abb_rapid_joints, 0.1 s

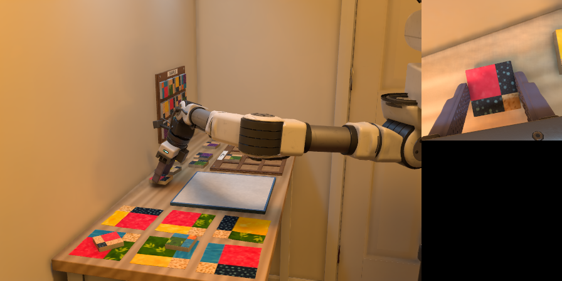R joints -32 97 94 86 104 69 -52, 904 -122 833, 45 -5 -89, -11 -99 0, 55. Torso joints 525. Base. Camera 445 1055 1283, 24 -93 -26, -97 -24 -1
MoveAbsJ [-31.9,96.9,93.6,86.0,103.8,69.0,-51.7], vmax, fine, tool0;
g_MoveTo 54.6;
Set_torso [525.5];
Set_base [0.0,0.0,0.0];

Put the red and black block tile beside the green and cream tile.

MoveAbsJ [-31.3,99.2,92.1,89.2,102.7,71.6,-55.3], vmax, fine, tool0;
g_MoveTo 44.9;
Set_base [-0.1,-0.1,0.0];
